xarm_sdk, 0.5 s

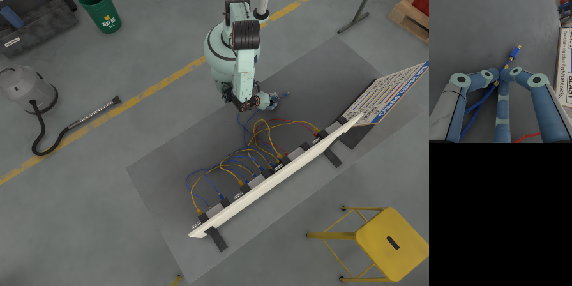R 361 -16 867, 10 81 -58, 90 18 40, 6, tips 0 -11 146, 8 4 144, -8 11 146. Base. Camera 835 -601 2083, -35 14 -93, 55 83 -8
arm.set_servo_cartesian([360.8, -16.5, 866.7, 145.2, -45.5, 127.5])
arm.set_gripper_position(38)
arm.move_thumb(0.0, -11.0, 145.7)
arm.move_index(8.0, 3.7, 144.3)
arm.move_middle(-8.0, 11.1, 146.2)
base.move(0.0, 0.0, 0.0)

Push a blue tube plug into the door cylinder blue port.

arm.set_servo_cartesian([360.8, -15.6, 879.7, 145.7, -45.3, 127.1])
arm.set_gripper_position(0)
arm.move_thumb(0.0, -4.0, 142.3)
arm.move_index(-0.9, -0.5, 140.0)
arm.move_middle(-1.4, -0.1, 141.3)
base.move(0.1, 0.0, 0.0)
